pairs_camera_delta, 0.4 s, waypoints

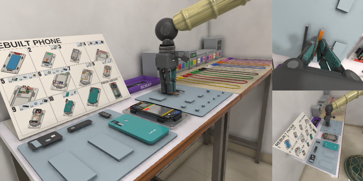R 132 -8 780, 8 95 29, -70 26 -67, 9. Camera 1140, -7 -95 -29

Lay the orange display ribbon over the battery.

position x=-1 y=-8 z=-4 rotation rx=+0.0 ry=+0.0 rz=-0.1 grip=-2
